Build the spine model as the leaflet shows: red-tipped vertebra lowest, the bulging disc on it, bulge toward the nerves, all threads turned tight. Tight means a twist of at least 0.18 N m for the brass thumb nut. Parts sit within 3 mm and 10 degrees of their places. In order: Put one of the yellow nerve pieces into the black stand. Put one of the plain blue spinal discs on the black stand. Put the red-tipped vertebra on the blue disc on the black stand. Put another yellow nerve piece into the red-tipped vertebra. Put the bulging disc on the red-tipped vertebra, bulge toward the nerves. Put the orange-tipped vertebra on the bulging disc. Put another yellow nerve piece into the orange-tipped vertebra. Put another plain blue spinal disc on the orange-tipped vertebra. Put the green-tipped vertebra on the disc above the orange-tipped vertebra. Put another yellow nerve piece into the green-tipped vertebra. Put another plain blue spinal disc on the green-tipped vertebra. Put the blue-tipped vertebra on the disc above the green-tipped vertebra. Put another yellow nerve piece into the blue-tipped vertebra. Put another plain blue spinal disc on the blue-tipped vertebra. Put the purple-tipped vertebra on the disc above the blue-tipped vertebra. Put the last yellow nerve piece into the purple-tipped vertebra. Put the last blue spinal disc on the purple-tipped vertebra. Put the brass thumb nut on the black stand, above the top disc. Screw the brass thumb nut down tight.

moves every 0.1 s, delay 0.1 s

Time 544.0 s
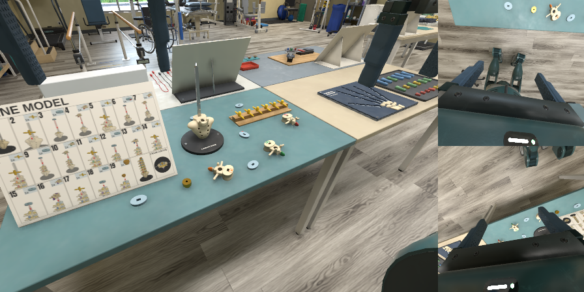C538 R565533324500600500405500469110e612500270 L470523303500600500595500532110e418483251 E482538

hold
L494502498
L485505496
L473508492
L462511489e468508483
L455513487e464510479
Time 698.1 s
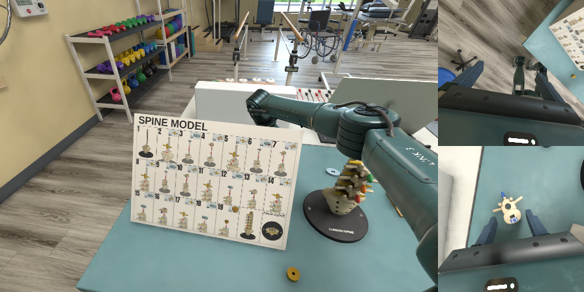C538 R552624397540591512528500404060e566558327 L403544283500600500595500532110e375513218 E482538

R501520501500501500491
R501517501
R500512500
R500506500
hold
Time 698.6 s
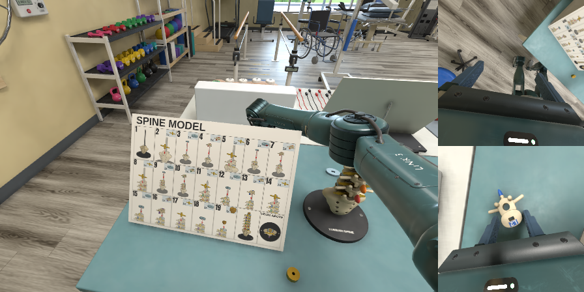C538 R553632397541591512527500404051e563562327 L403544283500600500595500532110e375513218 E482538

R500500500
R500500500500500500479
hold
hold
hold
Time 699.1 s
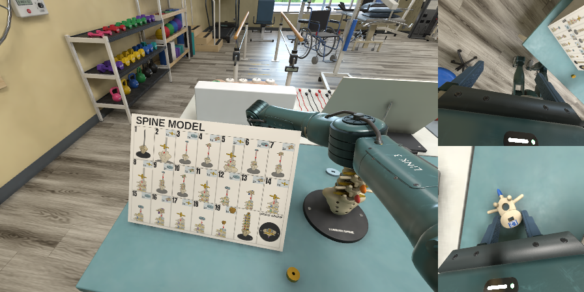C538 R553633397541591512527500404044e563562327 L403544283500600500595500532110e375513218 E482538

hold
hold
R500497500
R500493500
R500487500
R500480500
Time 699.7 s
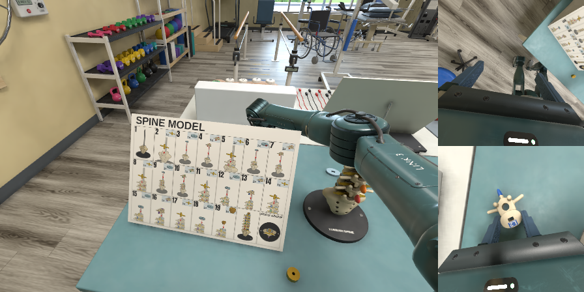C538 R553631397541591512527500404043e564562327 L403544283500600500595500532110e375513218 E482538

R500470500
R500462500
R500455500e509476501
R500451500e506472501
R501448500e505474501
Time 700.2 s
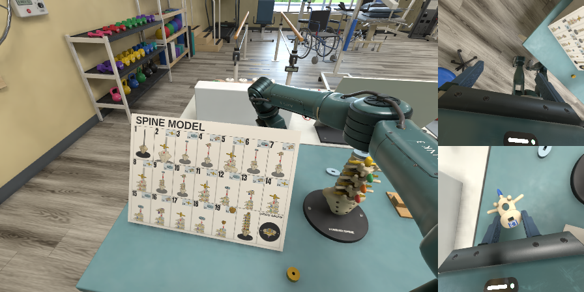C538 R552613397540591512527500404043e568553327 L403544283500600500595500532110e375512218 E482538

R500447500
R500447499
R500445500
R500446500
R500446500
